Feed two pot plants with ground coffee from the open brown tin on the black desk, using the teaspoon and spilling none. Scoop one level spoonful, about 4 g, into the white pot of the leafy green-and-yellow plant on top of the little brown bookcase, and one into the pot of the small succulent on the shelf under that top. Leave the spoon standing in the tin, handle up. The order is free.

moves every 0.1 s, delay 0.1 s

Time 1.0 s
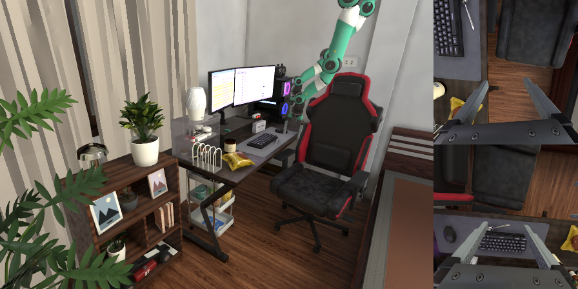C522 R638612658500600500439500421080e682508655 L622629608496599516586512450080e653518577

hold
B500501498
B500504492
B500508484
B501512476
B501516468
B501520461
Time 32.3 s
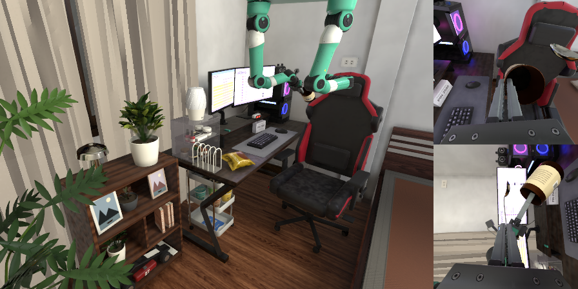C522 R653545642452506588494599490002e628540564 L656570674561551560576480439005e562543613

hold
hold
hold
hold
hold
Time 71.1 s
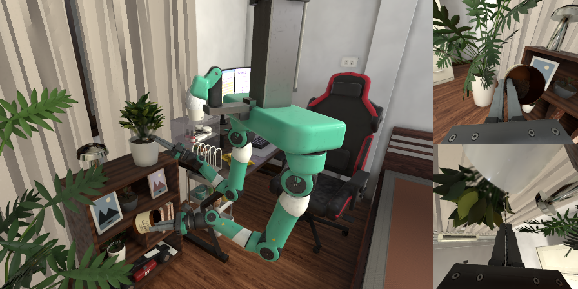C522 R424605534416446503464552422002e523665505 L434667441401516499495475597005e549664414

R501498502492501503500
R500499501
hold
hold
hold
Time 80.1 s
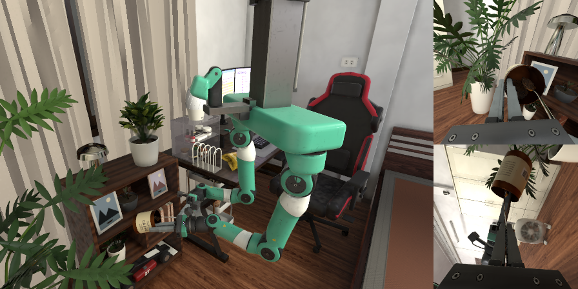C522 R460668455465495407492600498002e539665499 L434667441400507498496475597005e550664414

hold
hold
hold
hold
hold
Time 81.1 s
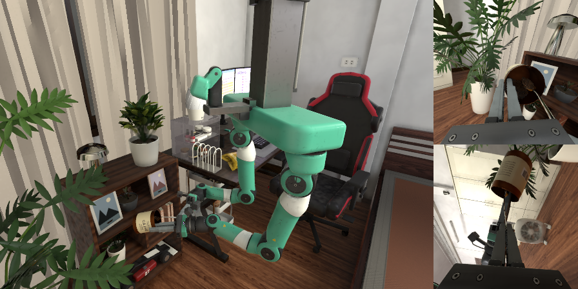C522 R460668455465495407492600498002e539665499 L434667441400507498496475597005e550664414

hold
hold
hold
hold
hold
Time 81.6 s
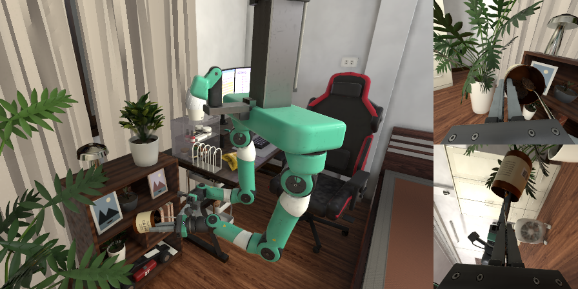C522 R460668455465495407492600498002e539665499 L434667441400507498496475597005e550664414

hold
hold
hold
hold
hold
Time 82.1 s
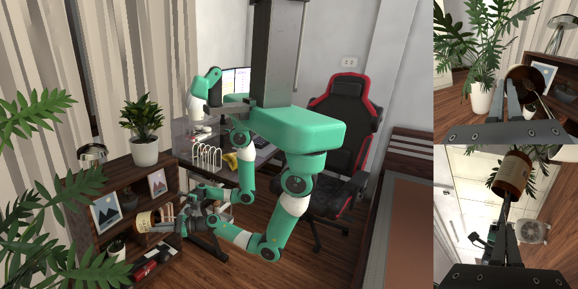C522 R460668455465495407492600498002e539665499 L434667441400507498496475597005e550664414

hold
hold
hold
hold
hold
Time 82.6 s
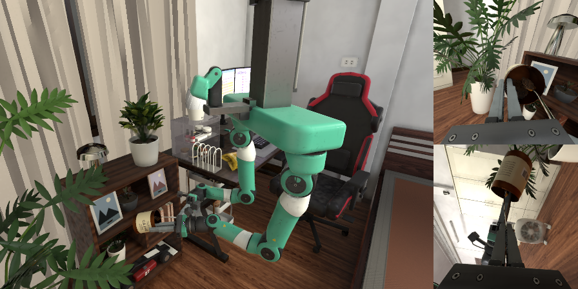C522 R460668455465495407492600498002e539665499 L434667441400507498496475597005e550664414

hold
hold
hold
hold
hold
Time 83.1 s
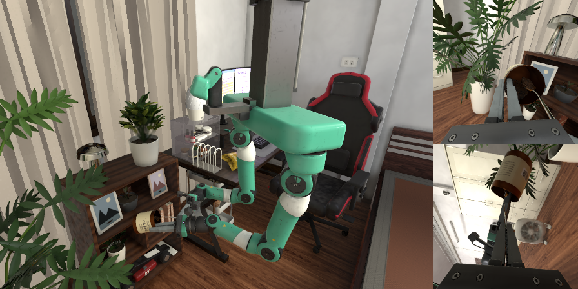C522 R460668455465495407492600498002e539665499 L434667441400507498496475597005e550664414

hold
hold
hold
hold
hold
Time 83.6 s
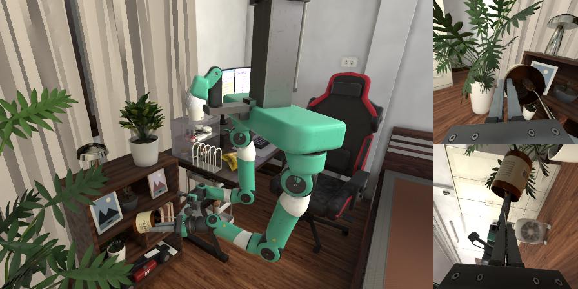C522 R460668455465495407492600498002e539665499 L434667441400507498496475597005e550664414

hold
hold
hold
hold
hold
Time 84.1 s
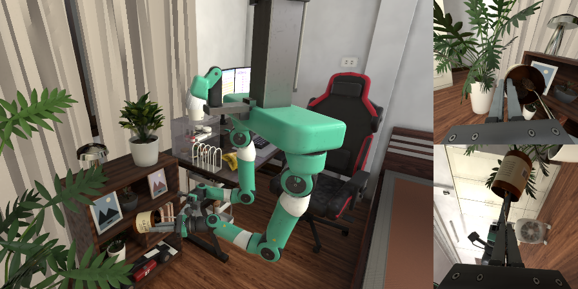C522 R460668455465495407492600498002e539665499 L434667441400507498496475597005e550664414

hold
hold
hold
hold
hold
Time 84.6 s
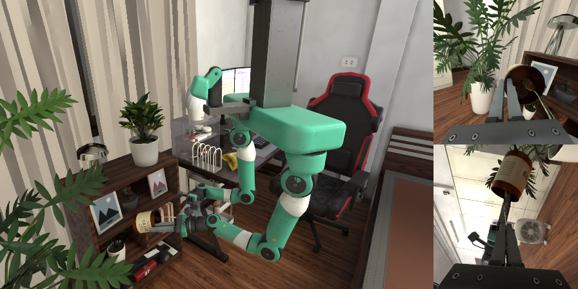C522 R460668455465495407492600498002e539665499 L434667441400507498496475597005e550664414

hold
hold
hold
hold
hold
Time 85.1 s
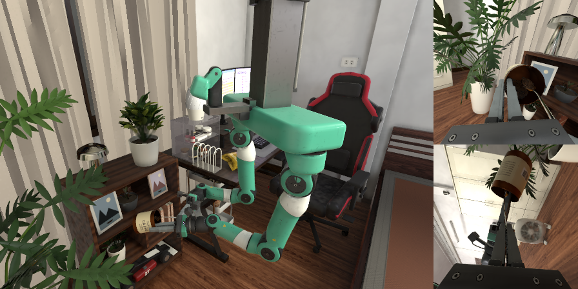C522 R460668455465495407492600498002e539665499 L434667441400507498496475597005e550664414

hold
hold
hold
hold
hold
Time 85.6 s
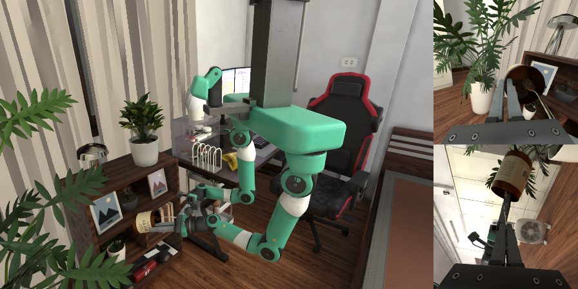C522 R460668455465495407492600498002e539665499 L434667441400507498496475597005e550664414

hold
hold
hold
hold
hold
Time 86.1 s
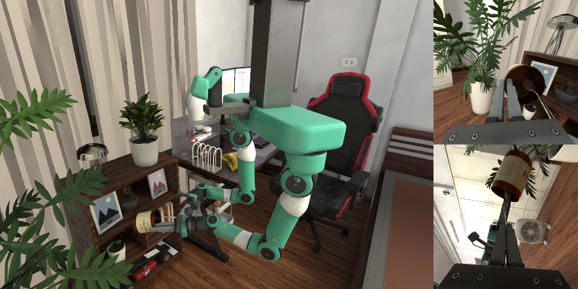C522 R460668455465495407492600498002e539665499 L434667441400507498496475597005e550664414

hold
hold
hold
hold
hold
